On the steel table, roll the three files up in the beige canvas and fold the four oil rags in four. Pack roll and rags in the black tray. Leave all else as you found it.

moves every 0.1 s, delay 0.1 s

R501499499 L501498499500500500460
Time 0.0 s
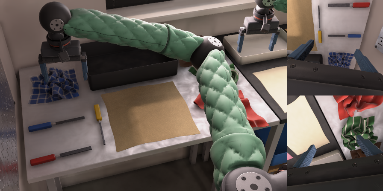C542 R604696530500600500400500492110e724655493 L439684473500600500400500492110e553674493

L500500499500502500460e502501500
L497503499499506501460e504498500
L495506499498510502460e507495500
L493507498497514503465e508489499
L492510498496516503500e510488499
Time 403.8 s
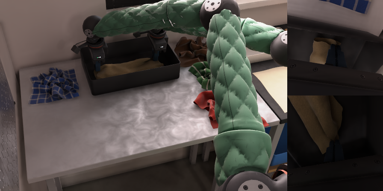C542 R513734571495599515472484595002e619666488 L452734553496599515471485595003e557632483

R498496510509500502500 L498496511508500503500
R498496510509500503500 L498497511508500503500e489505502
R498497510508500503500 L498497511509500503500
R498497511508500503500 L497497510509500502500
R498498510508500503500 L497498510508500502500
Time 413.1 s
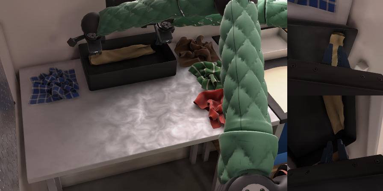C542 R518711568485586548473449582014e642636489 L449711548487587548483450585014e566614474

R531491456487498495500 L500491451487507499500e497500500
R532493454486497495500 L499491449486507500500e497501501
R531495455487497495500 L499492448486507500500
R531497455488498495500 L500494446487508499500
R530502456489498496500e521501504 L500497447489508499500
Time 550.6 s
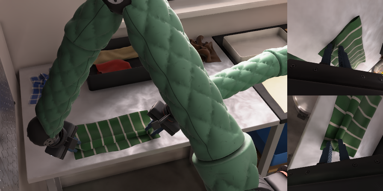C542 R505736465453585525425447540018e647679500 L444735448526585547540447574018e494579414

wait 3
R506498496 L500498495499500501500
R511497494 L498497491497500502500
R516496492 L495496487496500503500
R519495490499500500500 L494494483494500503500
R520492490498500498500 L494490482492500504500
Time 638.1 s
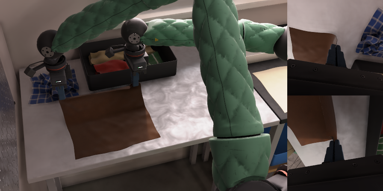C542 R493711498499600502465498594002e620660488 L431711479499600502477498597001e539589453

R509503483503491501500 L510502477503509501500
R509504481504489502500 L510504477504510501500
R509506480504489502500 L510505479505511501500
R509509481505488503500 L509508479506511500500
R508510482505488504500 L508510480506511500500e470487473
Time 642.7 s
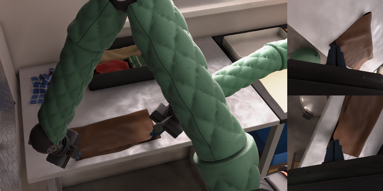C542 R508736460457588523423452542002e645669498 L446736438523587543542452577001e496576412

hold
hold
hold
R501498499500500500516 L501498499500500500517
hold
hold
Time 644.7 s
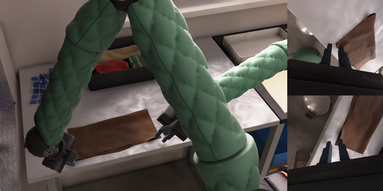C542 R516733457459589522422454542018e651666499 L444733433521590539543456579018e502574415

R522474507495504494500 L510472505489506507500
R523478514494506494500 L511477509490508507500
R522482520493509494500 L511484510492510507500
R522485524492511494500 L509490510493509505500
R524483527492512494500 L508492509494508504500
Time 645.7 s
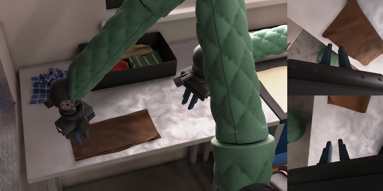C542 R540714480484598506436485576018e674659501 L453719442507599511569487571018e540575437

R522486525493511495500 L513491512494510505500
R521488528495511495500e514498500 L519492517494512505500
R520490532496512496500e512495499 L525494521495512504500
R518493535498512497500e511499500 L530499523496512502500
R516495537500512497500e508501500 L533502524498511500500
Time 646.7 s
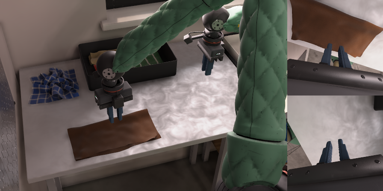C542 R559707516497600500475500597018e686654500 L480719464501600497592500539018e574580444

R511497526500509498500 L525502517499507499500e510503502
R509497521501507498500 L519501513500506500500e501499499
R506497513501505499500 L513500508500504500500e497498499
R504497506 L507499503
hold
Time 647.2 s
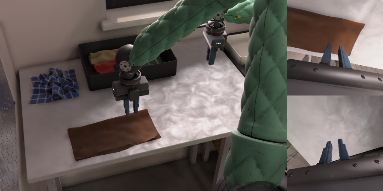C542 R564706528500600500489500599018e687654500 L491720472501600495596501529018e577578441

R501499500
hold
L501499499500500500523
L505502500
L509505501
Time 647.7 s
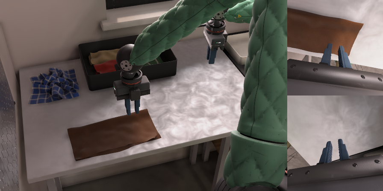C542 R564706528500600500489500599018e687654500 L491720472501600495596500529033e577579441

L513509502
L516512502500501501500e501506507
L518513502e501506507
L518512503500500501500e503508509
L517513503e499507509
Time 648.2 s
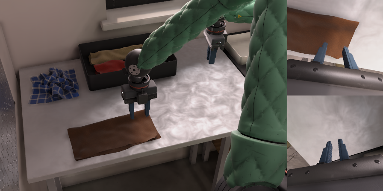C542 R564706528500600500489500599018e687654500 L498727474500600495596502528041e579580442

L515514502
L511515501e502514515
L507514501e506518519
L505511501e505517518
L503506500e504513514
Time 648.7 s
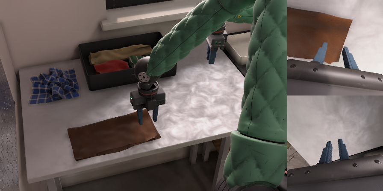C542 R564706528500600500489500599018e687654500 L504735475500600494596502529041e580583446

L502503499e502510511
Le501508509
hold
hold
L501502499500500501500
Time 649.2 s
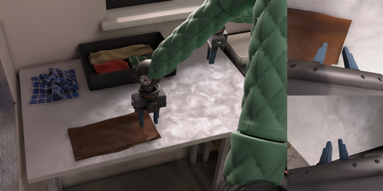C542 R564706528500600500489500599018e687654500 L504737475500600495596502529041e580584447

L501505499
L501504499
hold
hold
L501499499500501500500
hold
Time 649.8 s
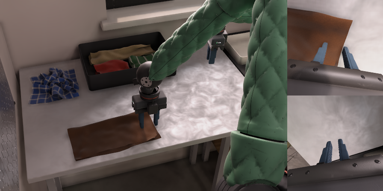C542 R564706528500600500489500599018e687654500 L504739475499600494596503528041e580585448

L500500499
hold
L501501499
hold
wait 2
L500501499500500500493
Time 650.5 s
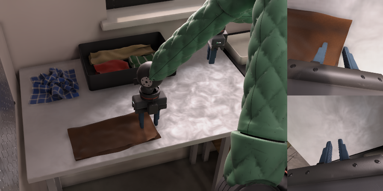C542 R564706528500600500489500599018e687654500 L504739475498600494596503528041e580585448

L499500498
L498501498500500500493
L497501498500500499493
L497501498
L497501498500499500493
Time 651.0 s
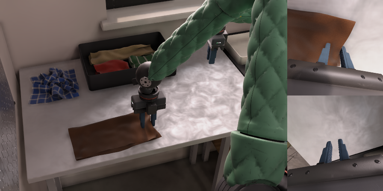C542 R564706528500600500489500599018e687654500 L503739475498600494596503528027e579585449

L497501497
L498501497500500500493
L498501498
L497501498500500499495
hold
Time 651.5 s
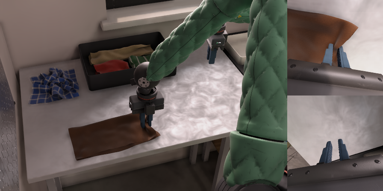C542 R564706528500600500489500599018e687654500 L502739474498600495596503528012e578585449

L499501498
hold
L500501498499500500496
hold
L500501498500500500500
hold
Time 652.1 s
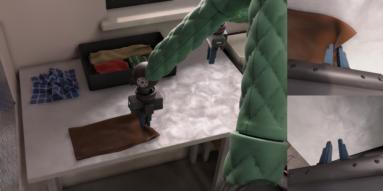C542 R564706528500600500489500599018e687654500 L501739474498600494596503528011e577585449

hold
hold
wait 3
L499495498500500499500
L497489497500499498500
L494482496500499498500
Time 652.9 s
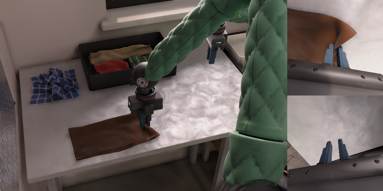C542 R564706528500600500489500599018e687654500 L501738474499600494596502528011e577584448

L491478496500500498500
L489477495501500499500
L487478494
L486479494
L485480494501500500500
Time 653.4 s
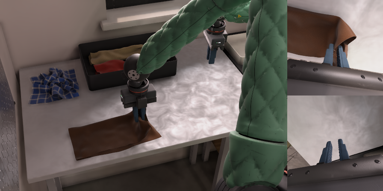C542 R564706528500600500489500599018e687654500 L495727472502600495596500529011e575579442

L484481494501500499500
L483482493501500497500
L482485492502500495500
L482487492502500494500
L484488493502500495500
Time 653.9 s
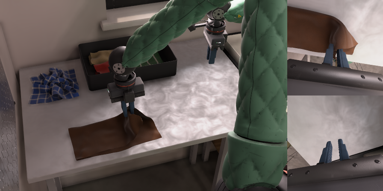C542 R564706528500600500489500599018e687654500 L485719469507600498596493529011e565574437

L487488495502500496500
L490491496501500496500
L494494496
L497496497500500499500
hold
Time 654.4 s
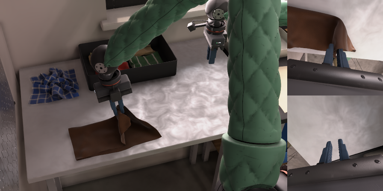C542 R564706528500600500489500599018e687654500 L479715467514599500595487529011e558572434

hold
hold
hold
hold
hold
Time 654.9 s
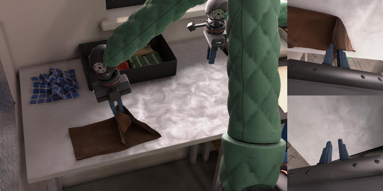C542 R564706528500600500489500599018e687654500 L479715467514599500595486529011e557572434

hold
hold
hold
hold
hold
hold
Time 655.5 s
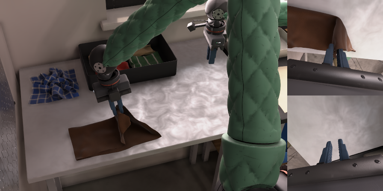C542 R564706528500600500489500599018e687654500 L479715467514599500595486529011e557572434

hold
hold
hold
hold
hold
L505500501500500501500
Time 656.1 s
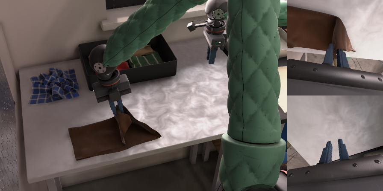C542 R564706528500600500489500599018e687654500 L479715467514599500595486529011e557572434

L509502502500500502500
L514504503499500504500
L517506504499500504500
L519507505499500504500
L518508505499500504500
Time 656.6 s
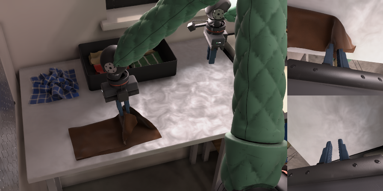C542 R564706528500600500489500599018e687654500 L486718469509600498595492529011e566574437

L517509505499500504500
L517510504499500503500
L516512504499500502500
L515513503499500502500
L514514503499500502500
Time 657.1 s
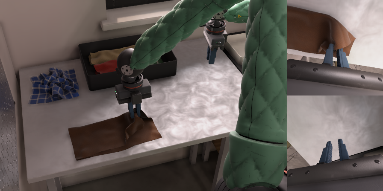C542 R564706528500600500489500599018e687654500 L494725472503600496596498529011e575579442

L513514503499500501500
L513515503
L512515503499500501500
L511514502
L510512501
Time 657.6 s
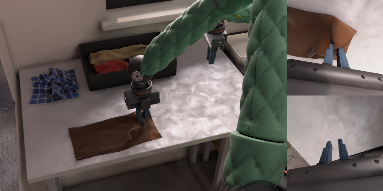C542 R564706528500600500489500599018e687654500 L500733474501600494596500529011e578583446

L506509500
L504505500
L503502500
hold
hold
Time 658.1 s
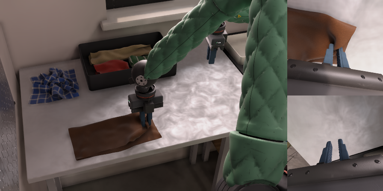C542 R564706528500600500489500599018e687654500 L502737474501600494596500529011e578584448

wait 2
R497501492499499504518 L500497499
R493505483498499508500 L500496499501500499500
R489508475497498511500 L500495499
R485510469497497514500 L499495498500500499500
R483511467496497516500 L499494498500500499500
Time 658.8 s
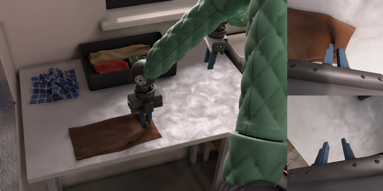C542 R560709521488599497486501599036e691661501 L502736474503600495596499529011e577583447

R484511468496497516500 L499494499
R484512468496497516500 L498490498501500498500
R483511467496497515500 L496486497501500496500
R482510468496497514500 L492481497502500493500
R480509469497497513500e502528501 L490480496503500492500
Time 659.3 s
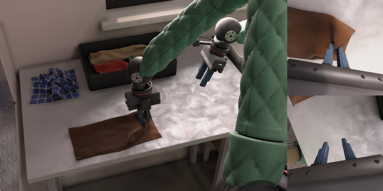C542 R550716504461591489480503598036e697677502 L500731474507600496596494529011e572579443

R478511469498498512500e498528501 L492484497502500494500e477493494
R479509470498498511500e495529501 L496489498501500496500e484496502
R480508472498498511500 L497491499
R480512471498498511500 L498494498501500498500
R479509471498498512500 L498492499501500497500e495504504
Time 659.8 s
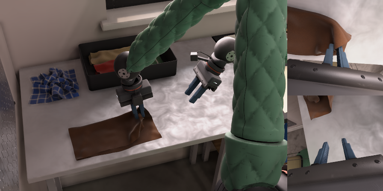C542 R538722488443581484475502597036e694689503 L496725473516599499595485529011e564575439

R479508470498498511500 L498492498501500497500e498506508
R481507473498498510500 L498493498501500498500e502508511
R485505478499499509500 L498494498501500498500e503508512
R490505483499499507500 L500495499
R493503487499499505500 L500496499500500499500
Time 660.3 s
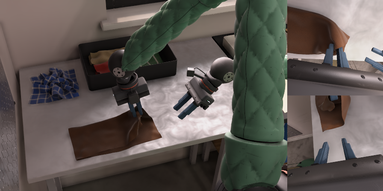C542 R528727475430569480472500596036e690701502 L495722472521598501594480528011e565576440

R497500493
L501498499
hold
hold
R495499499500500502500 L499496499
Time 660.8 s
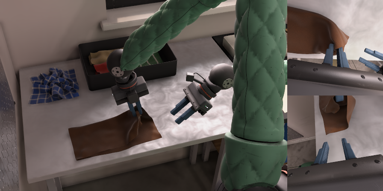C542 R527727473429567479472500596036e689703502 L495721472522598500594479528011e565576440

R488499499499500503500 L497494498501500499500
R481500498498500505500 L495493497
R477500498498500506500 L493492496500500499500
R478500499499500506500 L494491497500500499500
R482499498499500506500 L496491498501500498500
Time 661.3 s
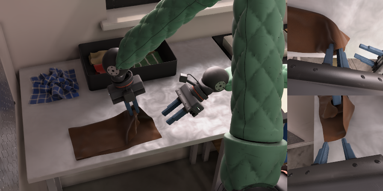C542 R516728473423560477471500596036e682709501 L491719472523597501593477528011e562575438

R487499499499501505500 L498493498
R491498498 L498495498
R496498498500500501500
hold
hold
